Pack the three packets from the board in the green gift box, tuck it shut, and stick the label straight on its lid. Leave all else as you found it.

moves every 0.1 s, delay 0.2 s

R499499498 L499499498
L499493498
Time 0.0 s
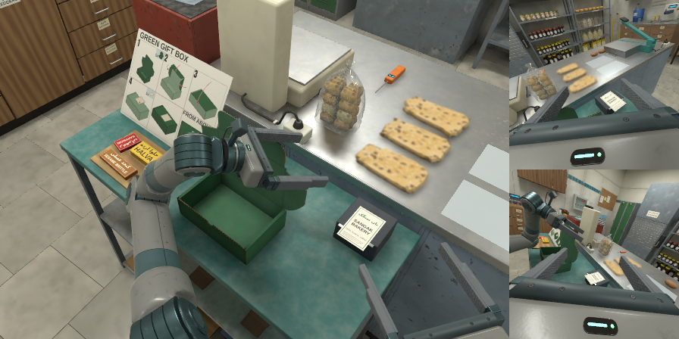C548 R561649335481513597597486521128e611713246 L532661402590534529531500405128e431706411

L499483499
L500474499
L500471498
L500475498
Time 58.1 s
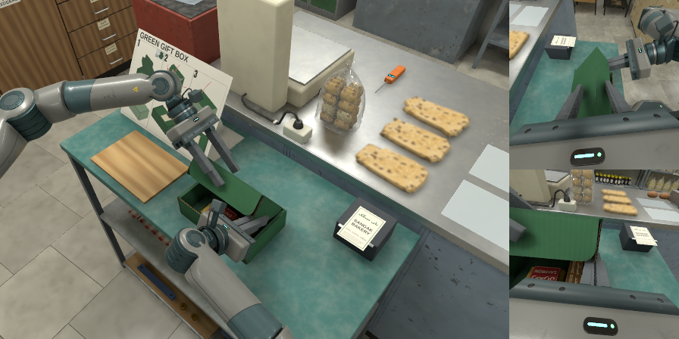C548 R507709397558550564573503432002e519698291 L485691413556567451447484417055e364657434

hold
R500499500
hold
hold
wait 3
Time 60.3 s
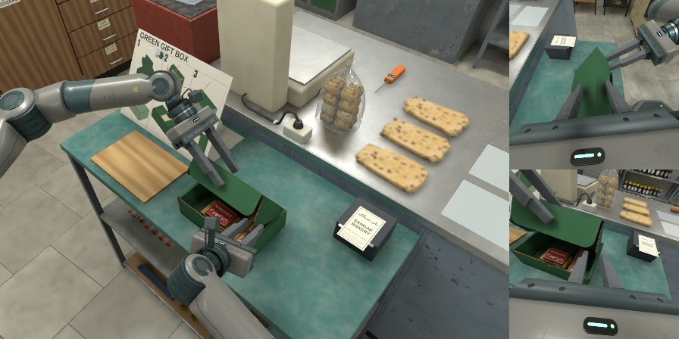C548 R500702386539550577590495457030e524693273 L485691413556567451446484417055e363657434

R517488486489487483504 L490516490514500489500
R519488488489487483500 L490518489515500488500
R522490489489487483503 L490519490516500488500e471498506
R527492491488488483500 L490520490516500488500e475495504
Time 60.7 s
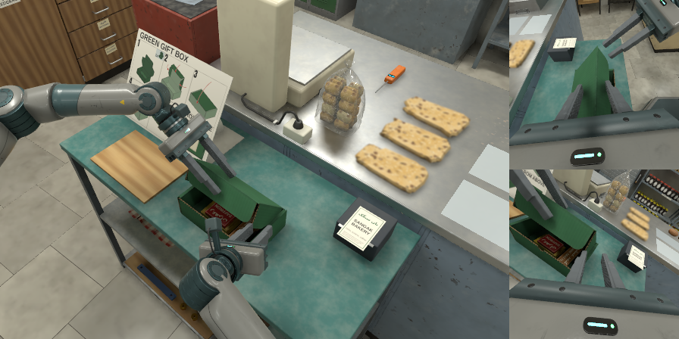C548 R505698381537553577593473474036e526686263 L482694411563566460446501416055e356657436

R532494493488489483503 L491521491516500488500e478492502
R539497496487489483500 L491521492516500487500e482492501
R545499499487490482504 L492522493516500488500
R552502501486491482500 L493520494514500489500
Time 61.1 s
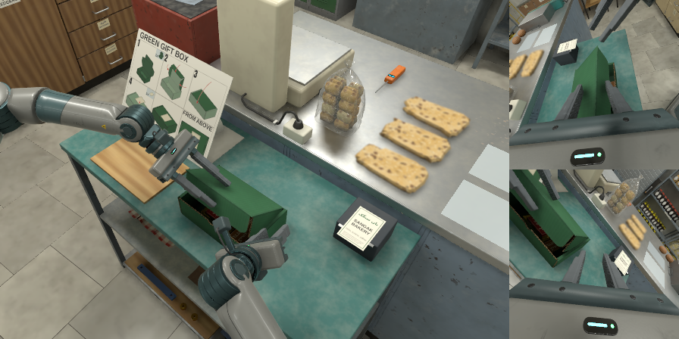C548 R514695378537556574588453493042e526680256 L480701407574562472448525418055e347655438

R557504503486492482504e500491498 L494517494511500492500
R560505505486492483500 L495512495503501498500e499495499
R561505505486492482504 L495507496496500504503e503498499
R560505505486492482500 L495505496489500510500e507503500
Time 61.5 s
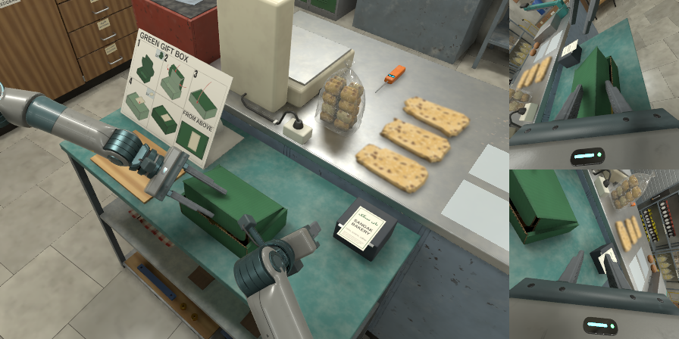C548 R532696378541561568576436511050e526677253 L478707405581555481453544424056e342652438

R557506505486492482504 L495505495485500513504e509512502
R547510507486491483500 L495507494483500515500e511519503
R533516508486490484500 L495509494482500516503e514523503
R516519508488490486500 L496511495481500516500e518523502
